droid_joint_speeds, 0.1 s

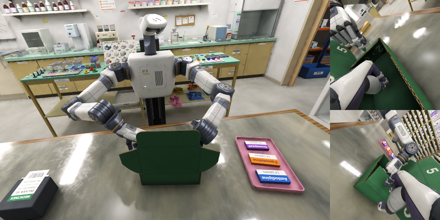R joints 70 36 -59 90 89 -67 -42, 606 -85 101, 26 6 -96, 10 99 9, 29, tips 15 16 124, 16 77 125, 7 44 74, -10 40 66, -21 39 60. L joints 77 23 -78 63 108 -69 -66, 630 51 14, 8 -1 -100, 13 99 0, 0, tips 8 -51 120, 19 -39 121, 6 -44 71, -10 -41 63, -21 -40 57. Torso joints 574. Base. Camera 1041 -15 569, -84 7 -53, 12 99 -5

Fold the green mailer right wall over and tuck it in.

[0.27, -0.22, -0.47, -0.13, -0.34, -0.20, 0.37, 1.00, 0.012, 0.110, -0.041, 0.011, -0.113, -0.040, 0.000, 0.000, 0.000, 0.000, 0.000, 0.000, 0.010, 0.000, -0.002, 0.00, 0.01, 0.00, 0.01, 0.00, 0.00, 0.00, 1.00, 0.000, 0.000, 0.000, 0.000, 0.000, 0.000, 0.000, 0.000, 0.000, 0.000, 0.000, 0.000, 0.000, 0.000, 0.000, -0.003, 0.000, 0.000, 0.00]
